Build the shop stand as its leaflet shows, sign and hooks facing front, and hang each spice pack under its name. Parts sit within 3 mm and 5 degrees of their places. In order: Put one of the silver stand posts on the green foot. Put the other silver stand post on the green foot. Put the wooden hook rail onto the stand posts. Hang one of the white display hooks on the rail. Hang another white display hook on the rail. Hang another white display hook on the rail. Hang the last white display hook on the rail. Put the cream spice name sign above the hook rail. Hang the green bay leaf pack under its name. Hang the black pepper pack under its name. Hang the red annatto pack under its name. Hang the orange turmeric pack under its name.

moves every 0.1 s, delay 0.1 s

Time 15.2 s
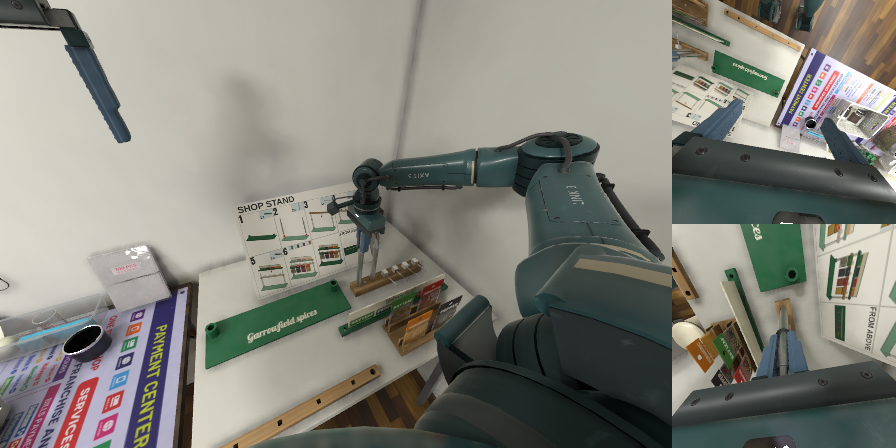C535 R522608368502600499458502591012e583534331 L436517299499600500418500443110e423477227 E465535

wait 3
R500487500 L492500490500496500500e487503492
R500474500 L483500479500492500500e478503481
R499463500 L473500467500487500500e471504469
R497459498 L468500460500484500500e471505463
R488459495 L466500457500483500500e469510460
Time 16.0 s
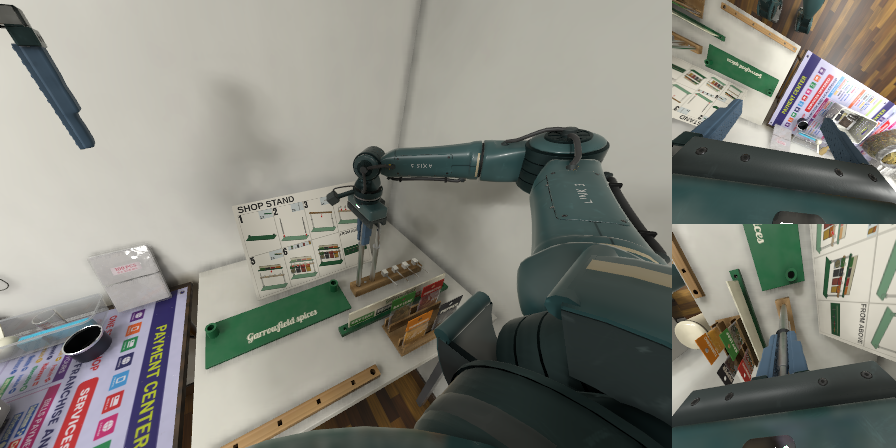C535 R522600368502600499458502591012e584532330 L430517292499600500425499434110e415478219 E465535

R476462490 L465500457499483500500e471513460
R462470485 L464500457499483500500e472516462
R454479481 L464500457499482500500e474519462
R449487480 L465500457500482500500
R448491480 L465500457500483500500e480523464
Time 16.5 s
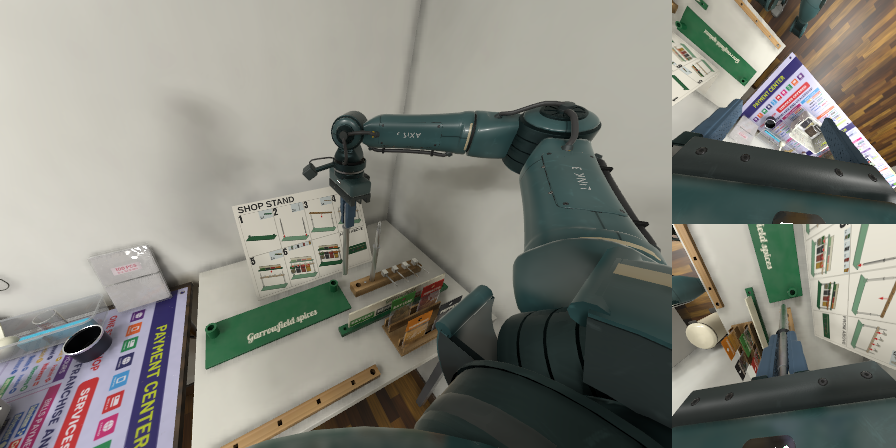C535 R507583362502600499458501591012e575524333 L412517269499600500449500414110e400486199 E465535

R447495480 L466500457499483500500e483524467
R447498480 L467500460499484500500e487521469
R447500480 L473500467499487500500e493515474
R448501481 L481500476499490500500e499508480
R448505481 L490500487
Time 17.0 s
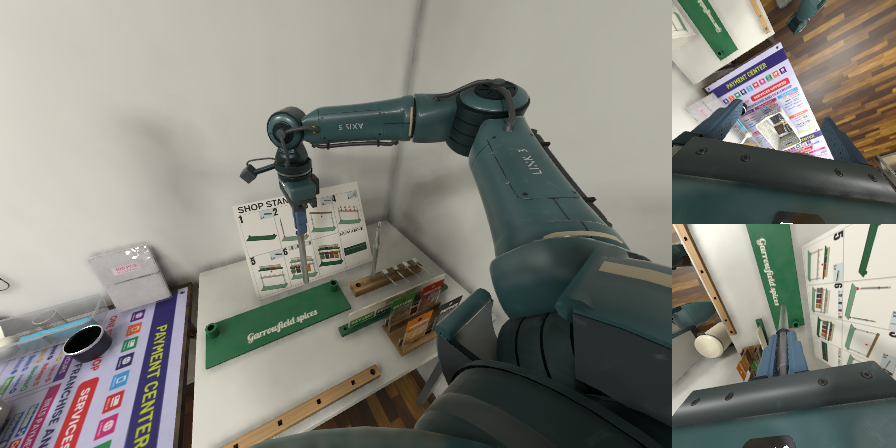C535 R480580352502600500458501591012e552518337 L395517249500600500475500403110e393497182 E465535

R447505481
R447507481 L499500500500500501500
R448508481500500500500e448502489
R448509481
R448510481
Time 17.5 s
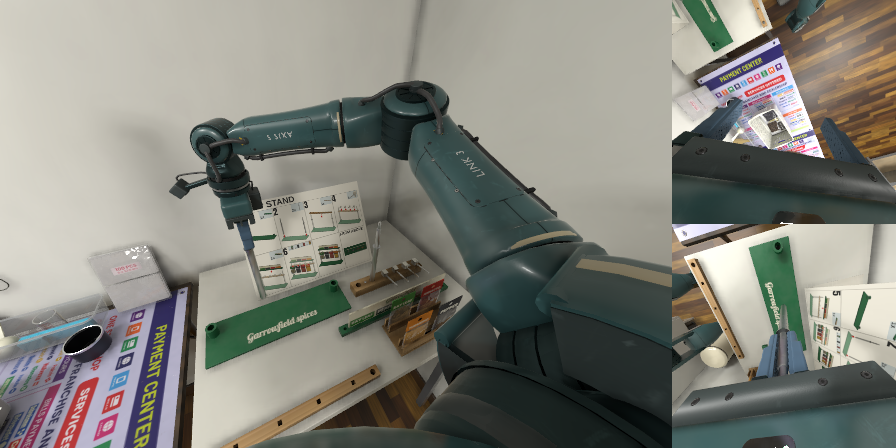C535 R453583343502600500458501591012e525519335 L392517245499600500480499402110e393497179 E465535

R448513481
R450515482
R456517485
R465518488
R479519493
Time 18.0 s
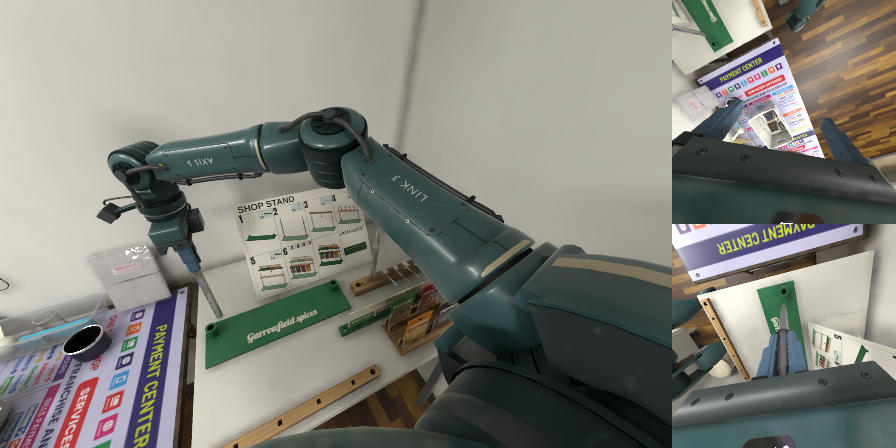C535 R427590333502600500458501591012e499526324 L392517245499600500480499402110e393497179 E465535

R491518498
R499511501
hold
hold
R500499500
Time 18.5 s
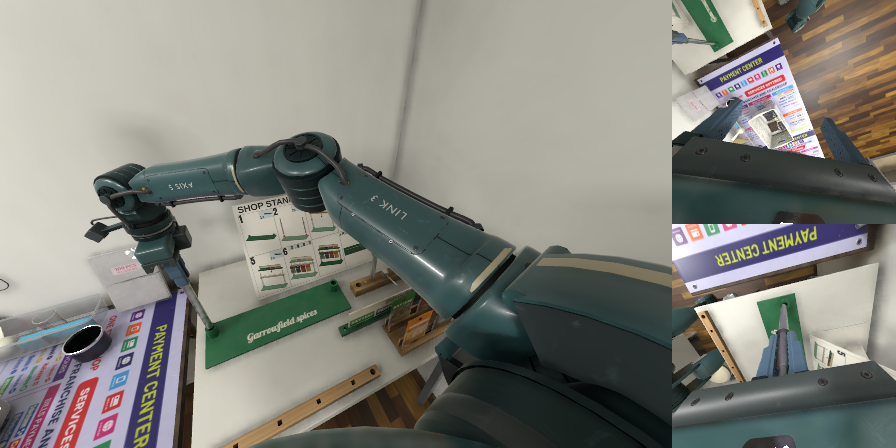C535 R421597332502600501458500591012e494532321 L392517245499600500480499402110e393497179 E465535

R500500500
R499501502
R498503503
R498507502
R499511501
R500514500
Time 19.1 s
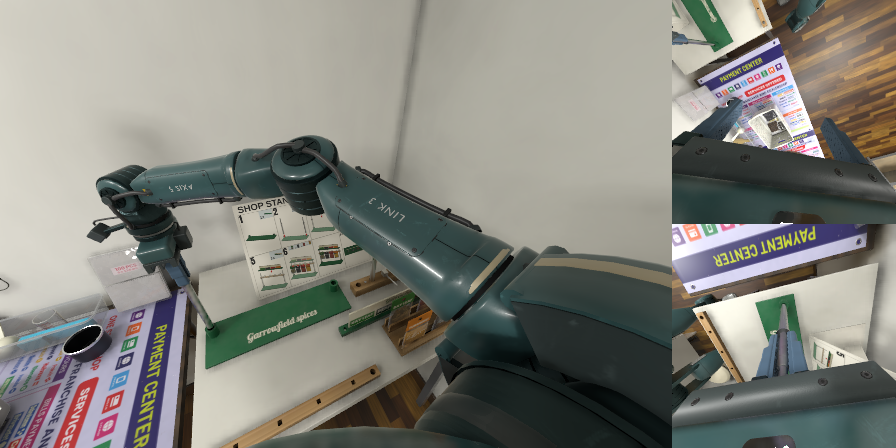C535 R420599332502600501458500591012e493533320 L392517245499600500480499402110e393497179 E465535

R500515500
R500516500
R500515500
R500510500
R500503500
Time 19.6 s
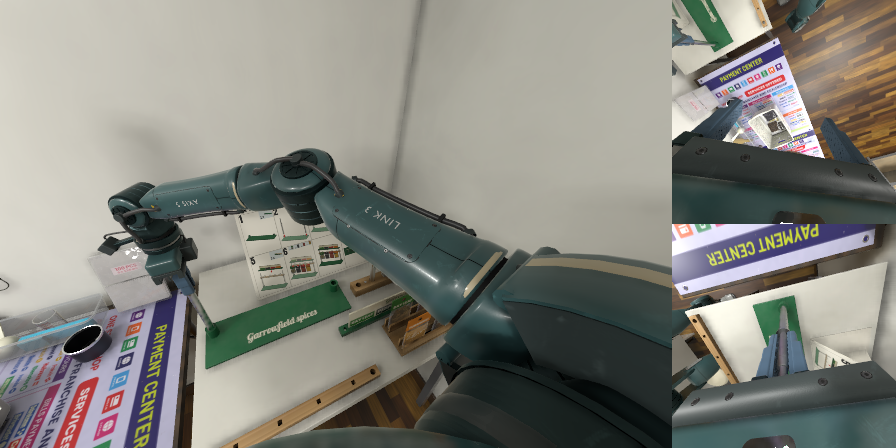C535 R420607332502600501458500591012e492537320 L392517245499600500480499402110e393497179 E465535

hold
hold
R500502500500500500522
hold
hold
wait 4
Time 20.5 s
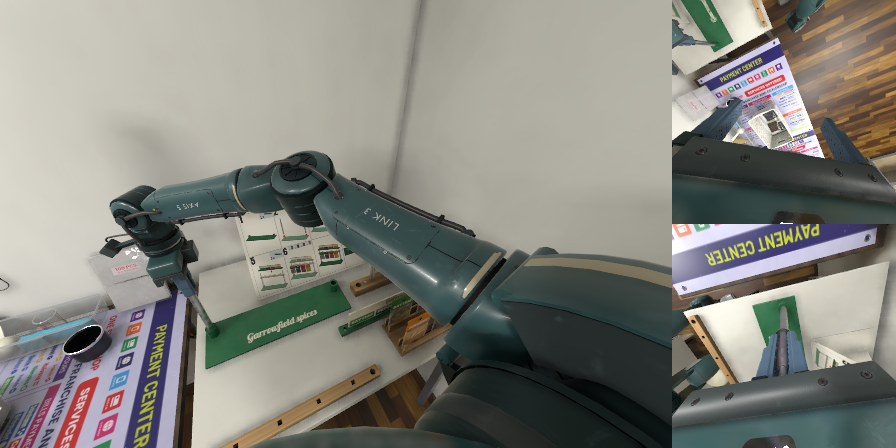C535 R420607332502600501458500591015e492538320 L392517245499600500480499402110e393497179 E465535

hold
R500499500
hold
hold
hold
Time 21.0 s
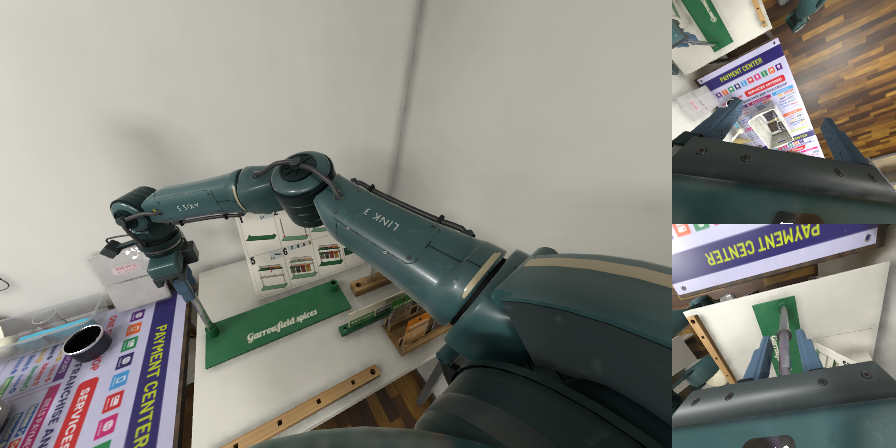C535 R420607332502600501458500591034e492538320 L392517245499600500480499402110e393497179 E465535

hold
hold
hold
R504489502
R510477505
